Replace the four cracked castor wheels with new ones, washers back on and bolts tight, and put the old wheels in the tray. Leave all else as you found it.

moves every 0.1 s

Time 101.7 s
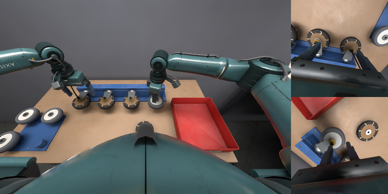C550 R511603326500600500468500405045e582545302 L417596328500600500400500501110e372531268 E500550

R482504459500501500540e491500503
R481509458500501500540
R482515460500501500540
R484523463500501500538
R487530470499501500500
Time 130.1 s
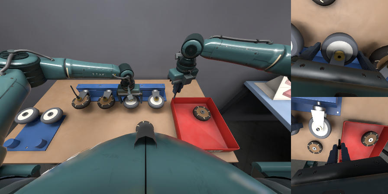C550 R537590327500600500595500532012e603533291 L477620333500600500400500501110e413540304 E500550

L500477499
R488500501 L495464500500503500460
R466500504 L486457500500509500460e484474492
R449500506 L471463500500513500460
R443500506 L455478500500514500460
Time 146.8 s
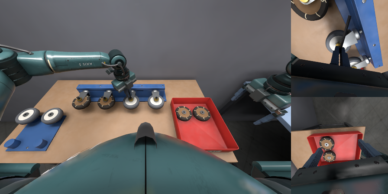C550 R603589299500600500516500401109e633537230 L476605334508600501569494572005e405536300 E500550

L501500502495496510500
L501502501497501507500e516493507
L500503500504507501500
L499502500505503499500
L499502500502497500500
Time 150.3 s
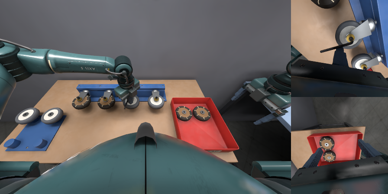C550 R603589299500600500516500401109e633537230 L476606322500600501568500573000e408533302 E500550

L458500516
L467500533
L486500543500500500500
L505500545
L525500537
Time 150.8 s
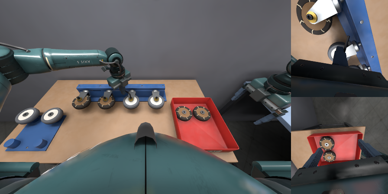C550 R603589299500600500516500401109e633537230 L468606341500600500568500573000e405534300 E500550

L538500525
L545500505e537499514
L543500486e528497509
L532500468e514495504
L516501457
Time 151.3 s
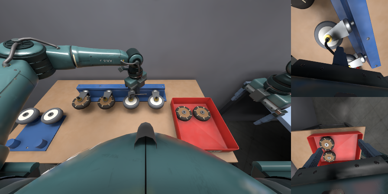C550 R603589299500600500516500401109e632537230 L488606335499600500568500573000e421534306 E500550

L495500456
L476500462
L462501475
L455500493
L458500514
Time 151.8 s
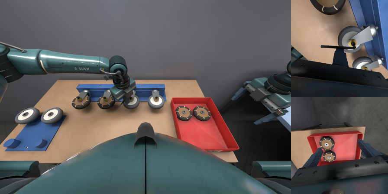C550 R603589299500600500516500401109e633537230 L471605323500600501568499573000e404532300 E500550

L466500531
L484500541
L502500546
L523500538
L538500526
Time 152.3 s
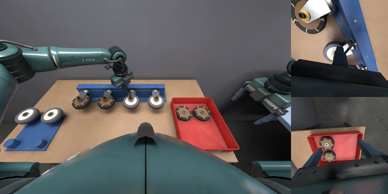C550 R603589299500600500516500401109e633537230 L472606344500600500568500573000e408534302 E500550

L545500507e539499515
L544500488
L533500470
L518500458500499500500
L497500455
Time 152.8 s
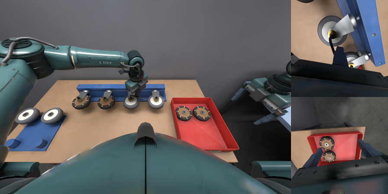C550 R603589299500600500516500401109e632537230 L488606331500600500568500574000e420534306 E500550

L478501460
L463501474
L455501491
L457500512
L466500529
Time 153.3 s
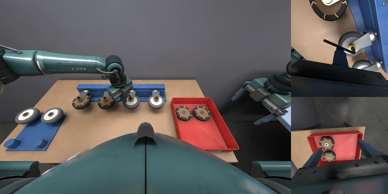C550 R603589299500600500516500401109e633537230 L468606326500600500568500574000e402533299 E500550

L482500541500500500500e502498501
L500500545
L521499540
L536500528
L545500509
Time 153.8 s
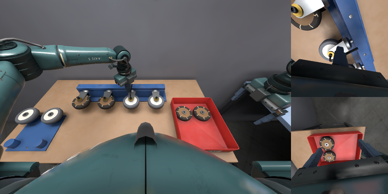C550 R603589299500600500516500401109e633537230 L476606345500600500568500574000e413534304 E500550

L545500490
L534500471
L520501459
L499501456
L481501458
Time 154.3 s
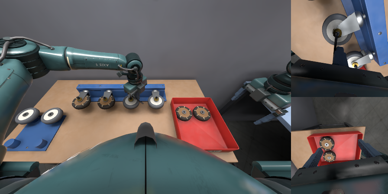C550 R603589299500600500516500401109e632537230 L486606327500600501568499574000e418533305 E500550

L465500469
L455500482
L453500499e463496480
L456501514e471495482
L466500526e483501489
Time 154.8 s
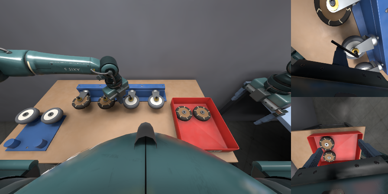C550 R603589299500600500516500401109e633537230 L463606325500600500568499574000e398531296 E500550

L476500533e495504497
L489500533e507501505
L497500531
L504500525
L506500523
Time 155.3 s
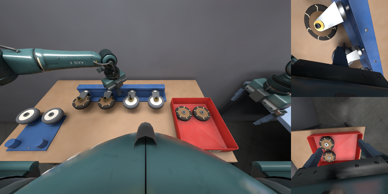C550 R603590300500600500516500401109e632537231 L461607339500600499568501573000e400533298 E500550

L506500521
L505500518502499500500
L503500514
hold
hold
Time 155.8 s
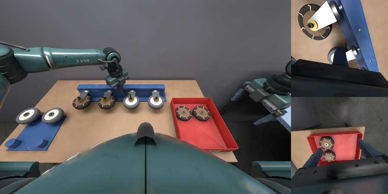C550 R603590300500600500516500401109e633537231 L463607343500600498568502573000e405534301 E500550

hold
L494498496
L492493483
L506483476
L523474479500499500522
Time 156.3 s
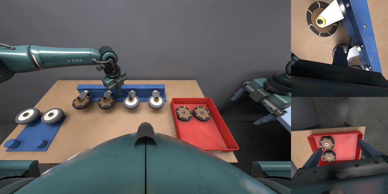C550 R603589299500600500516500401109e633537230 L464602335500600500567499574000e400531297 E500550

L535481490497494497500
L537493500495489495500
L524500502496491496500
hold
L501500500
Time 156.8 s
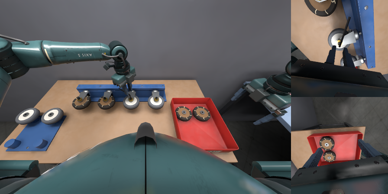C550 R603590299500600500516500401109e633537230 L476598334505600496558500581022e408530301 E500550

hold
hold
hold
hold
hold
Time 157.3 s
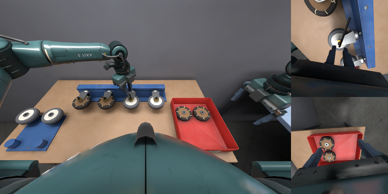C550 R603590299500600500516500401109e633537230 L476598334505600496558500581022e408530301 E500550

hold
hold
hold
L500507500503502503500
L501515500505504505500
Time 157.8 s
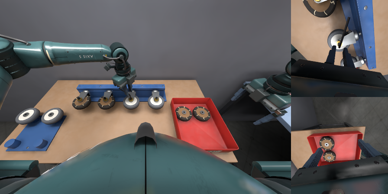C550 R603590299500600500516500401109e633537230 L476600334503600499560500580022e408530301 E500550

L501519499503503504500
L500519499e504504502
L500513500
L500505501
L500502500
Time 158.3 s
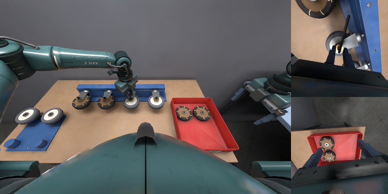C550 R603589299500600500516500401109e633537230 L476607334500600500561500579022e410532303 E500550

hold
hold
L500500500500500500478
hold
hold
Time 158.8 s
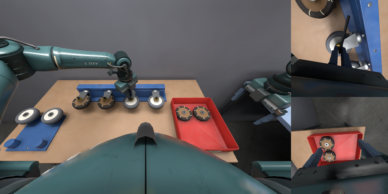C550 R603589299500600500516500401109e633537230 L476607334500600500561500579006e410532303 E500550

hold
hold
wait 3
L500496500
L502490500500502500500
L513482500500509500500
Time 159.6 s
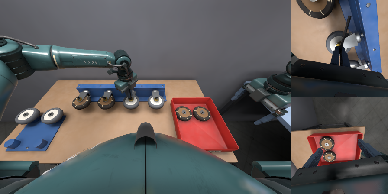C550 R603589299500600500516500401109e633537230 L476605334500600500562500578005e410531302 E500550

L526477500500515500500
L538483500500518501500
L546493500500520501500
L549499500500520500500
L549499500501519500500
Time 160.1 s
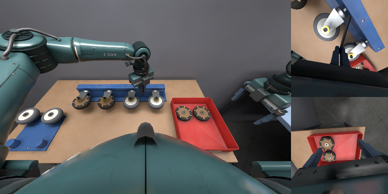C550 R603589299500600500516500401109e633537230 L497598334500600500584501554005e428530307 E500550

L549498500501519499500
L546498500500521499500
L528499500500534500500
L509500500501544500500
L500500501501530499500
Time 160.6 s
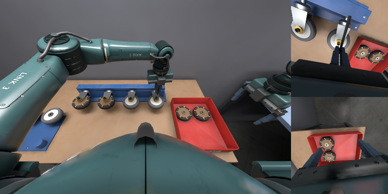C550 R603589299500600500516500401109e632537230 L515598334500600500600500501005e445532309 E500550

L499500501500511500500
hold
L500500500500500500500
L499501500
L499505500498496500500
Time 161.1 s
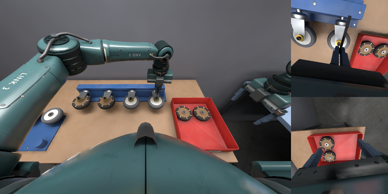C550 R603589299500600500516500401109e633537230 L515598334500600500600500491005e445532309 E500550

L499509501496492500500
L500511502496491500500
L500511502496492500500
L500510500495495500500
L500509500494498500500
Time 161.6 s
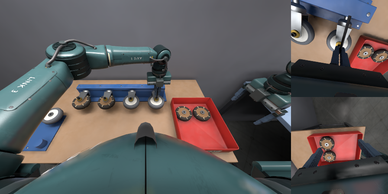C550 R603589299500600500516500401109e633537230 L514603335500600492600500504005e447537309 E500550

L500506500
L500504500
L500502502500498500500
L499502503500497499500
L498502502505501496500
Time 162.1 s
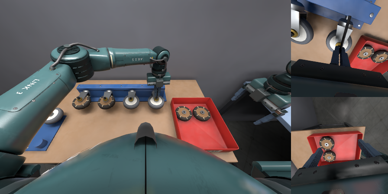C550 R603589299500600500516500401109e633537230 L514605335501599488600500507005e447538309 E500550

L497502500509504494500e480495502
L500502499507501502500
L503502500503496510500
L502502500503501507500
L501501500504507498500
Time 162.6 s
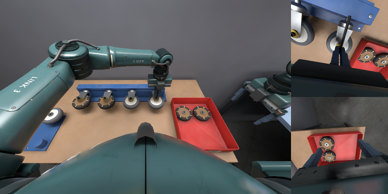C550 R603589299500600500516500401109e632537230 L514605335496600498600504504005e448536308 E500550

L500502500503503496500
L500503500501497498500
L500502500500496500500
hold
hold
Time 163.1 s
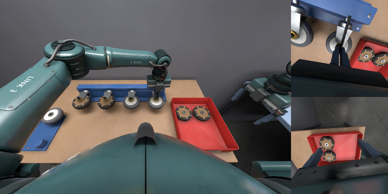C550 R603589299500600500516500401109e633537230 L514606335500600500600500505005e445536309 E500550

L500502500500500500511
hold
hold
hold
L500497500
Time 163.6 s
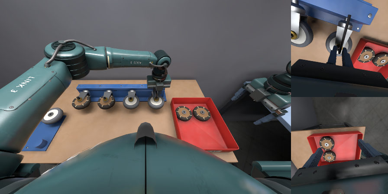C550 R603589299500600500516500401109e633537230 L514606334500600500600500505016e445536309 E500550

L500482500
L497468502500500500484
L481477511
L466496522
L472516530
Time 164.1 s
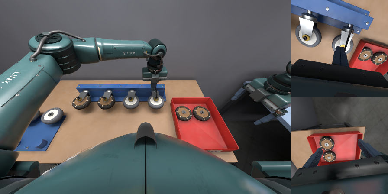C550 R603589299500600500516500401109e632537230 L507598340500600501600500505000e439532309 E500550

L490527532
L509521524
L521508515
L525501509
L526500504
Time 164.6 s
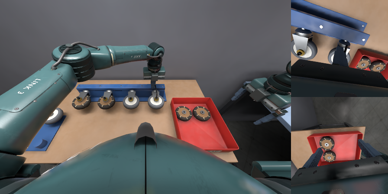C550 R603589299500600500516500401109e633537230 L511605351500600500600500505000e450538308 E500550

L528500499
L530500494
L530500483
L527500471
L517501461
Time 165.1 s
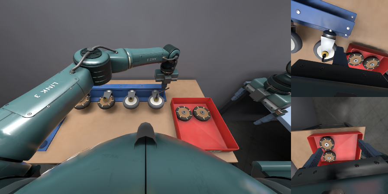C550 R603589299500600500516500401109e632537230 L526605344499600500600501505000e463539306 E500550

L505501454
Re500500501 L487501454e468488507
L473500459
L460500474
L454501490
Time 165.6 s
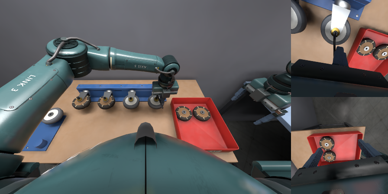C550 R603589299500600500516500401109e633537230 L518605323500600501600500505000e445534309 E500550

L456500511
L464500528499500500500
L481500541
L499500546
L520500540
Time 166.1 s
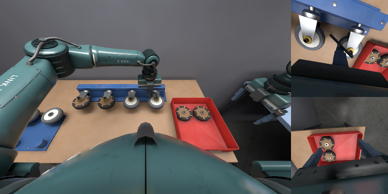C550 R603589299500600500516500401109e633537230 L504606338500600500600500505000e437535309 E500550

L535500528
L544500509
L545500491
L537500472
L522500460
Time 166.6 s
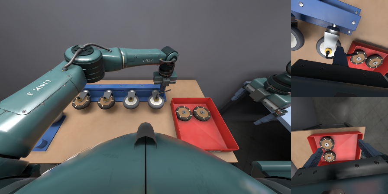C550 R603589299500600500516500401109e632537230 L524606339500600500600500505000e457538307 E500550

L501500456
L481501459
L465501472
L456501488e456491502
L456500509499499500500
